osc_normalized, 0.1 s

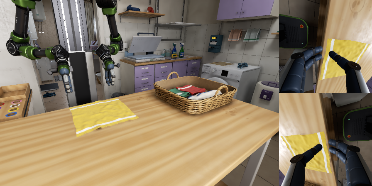R 310 -132 977, 28 2 -96, -96 10 -28, 16, tips 0 -17 145, 12 16 147, -12 16 147. L 311 127 978, 28 -3 -96, 96 7 28, 16, tips 0 17 145, 12 -16 146, -12 -16 147. Base. Camera 1187 -195 1263, -79 49 -36, 53 85 0

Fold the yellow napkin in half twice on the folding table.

[0.017, 0.001, -0.006, 0.000, 0.000, 0.000, 0.74, 0.000, 0.000, 0.000, 0.000, 0.000, 0.000, 0.000, 0.000, 0.000, 0.017, -0.001, -0.006, 0.000, 0.000, 0.000, 0.74, 0.000, 0.000, 0.000, 0.000, 0.000, 0.000, 0.000, 0.000, 0.000, 0.005, 0.000, 0.000]
